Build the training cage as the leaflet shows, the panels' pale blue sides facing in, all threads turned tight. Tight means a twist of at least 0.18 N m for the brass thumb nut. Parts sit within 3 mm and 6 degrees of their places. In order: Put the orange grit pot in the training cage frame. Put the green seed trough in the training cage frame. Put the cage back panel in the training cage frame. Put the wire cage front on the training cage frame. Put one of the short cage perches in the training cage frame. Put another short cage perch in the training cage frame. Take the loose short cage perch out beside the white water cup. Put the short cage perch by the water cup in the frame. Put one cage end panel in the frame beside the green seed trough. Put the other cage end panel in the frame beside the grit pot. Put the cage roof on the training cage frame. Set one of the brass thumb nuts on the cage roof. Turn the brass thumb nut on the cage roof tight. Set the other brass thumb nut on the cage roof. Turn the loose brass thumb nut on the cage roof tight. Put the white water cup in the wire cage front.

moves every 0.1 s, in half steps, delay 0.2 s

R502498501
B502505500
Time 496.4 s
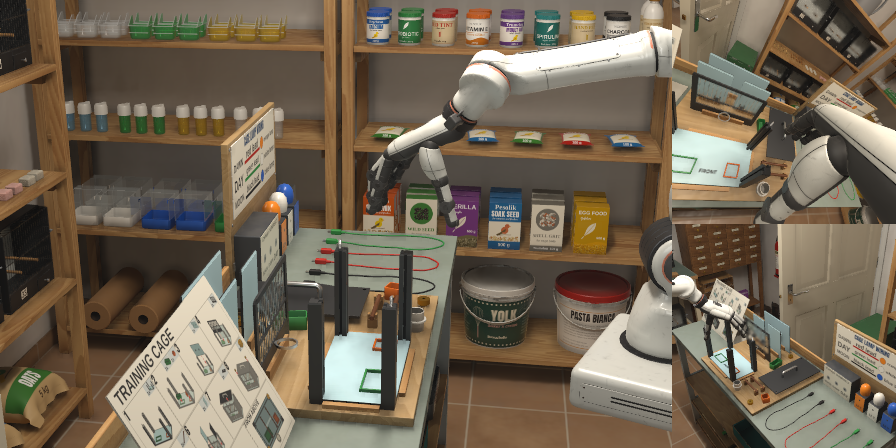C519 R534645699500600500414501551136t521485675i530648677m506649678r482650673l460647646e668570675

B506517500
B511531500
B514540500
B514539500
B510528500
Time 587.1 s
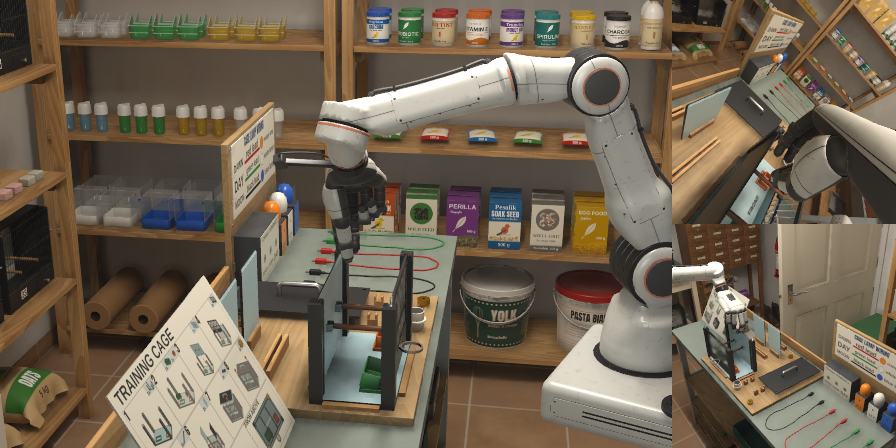C519 R502654682509600500498500600024t521544676i534589678m509590678r486557594l470556584e604575661

R425510472500440506500
R426512475499440508500
R426514475496440509500
R427516473496440509500
R426516475496440509500
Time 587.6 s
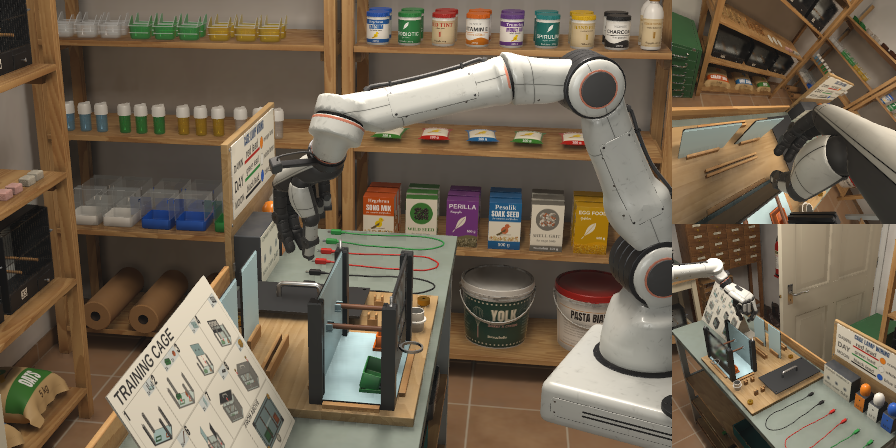C519 R481653675506600505446498584025t521544676i534589678m509590678r486557594l470556584e602576660

R426516475496440509500
R425518477494440509500
R430520476494444509500
R443524482494454509500
R460522488495468507500
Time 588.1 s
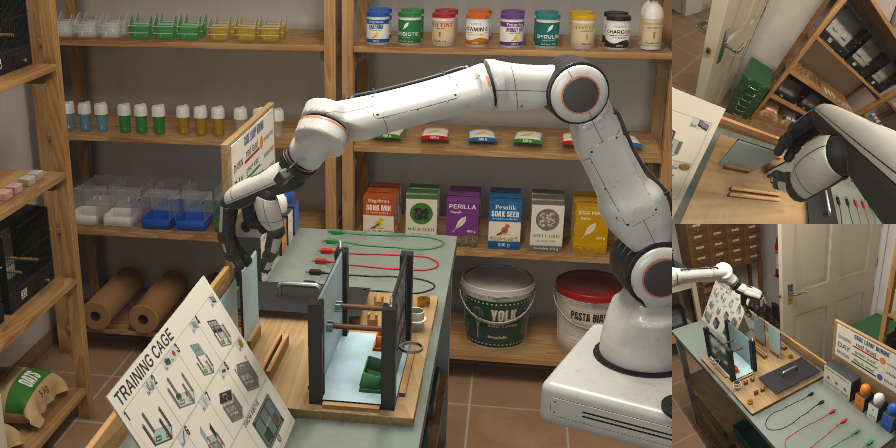C519 R460658668499600504409498542025t521544676i534589678m509590678r486557594l470556584e596579662

R480512496496484505500
R496504500
R504500501499500504500
hold
R502502501
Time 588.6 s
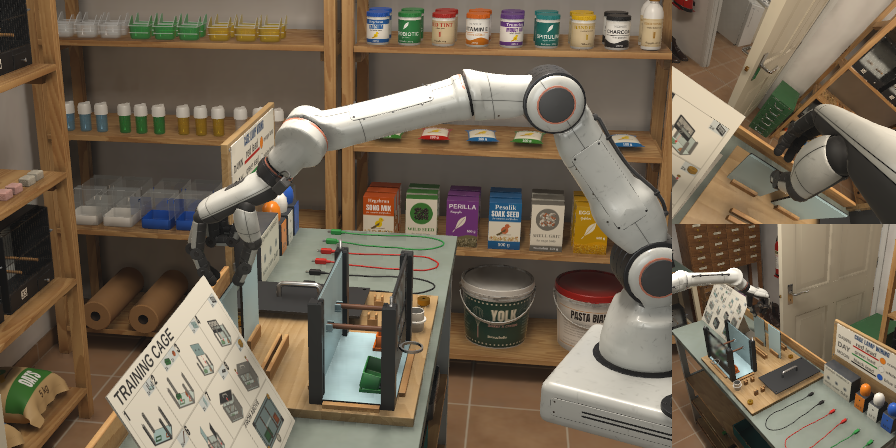C519 R450662664496600501402496517025t521544676i534589678m509590678r486557594l470556584e589583664

R502512501
R504522500499502502500t501503500i500497500m500497500
R504528500t501505500i500495500m500495500
R504526500i500495500
R504524501t500501500i500499500m501500500
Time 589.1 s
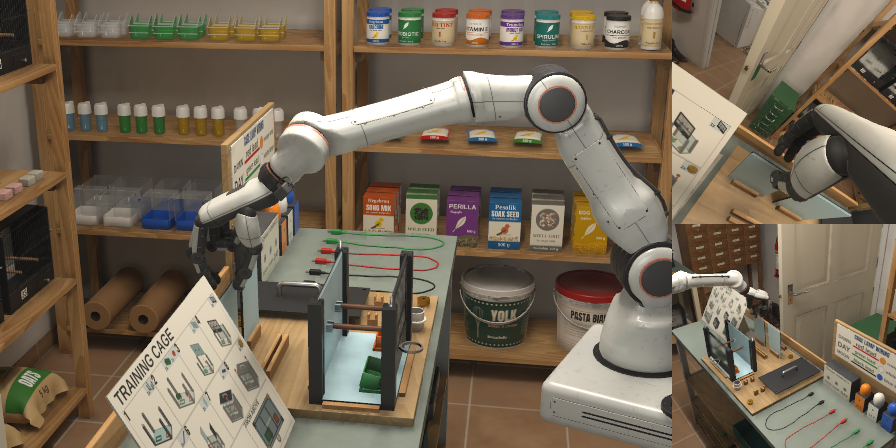C519 R450665664495600501402495518023t521544676i534589678m509589678r486557594l470556584e589583664

R504520501t501508498i499496499m500496499r500500498l500500499
R504512501t500501500i500499500m500498500r500500501l500499500
Rt500505499i499496499m500497499r500500499l500500499
Rt501512497i499493498m500495498r500501496l501501496
Rt500502500i500499500m500499500r500501500l501500500
